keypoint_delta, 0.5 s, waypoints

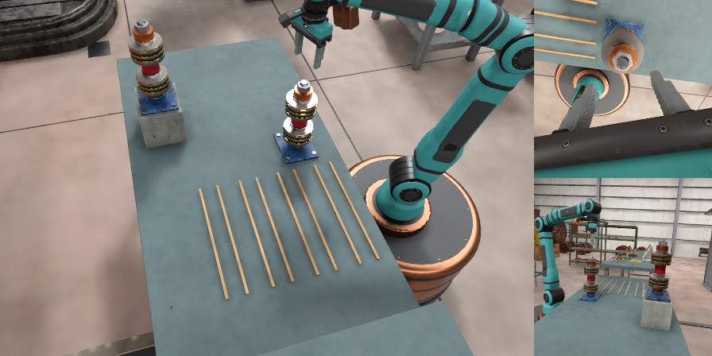R 143 734 1016, 0 100 0, -62 -1 79, 69. Camera 1111, 3 79 62, 100 -4 0

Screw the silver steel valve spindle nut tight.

R500481501500500499500500499
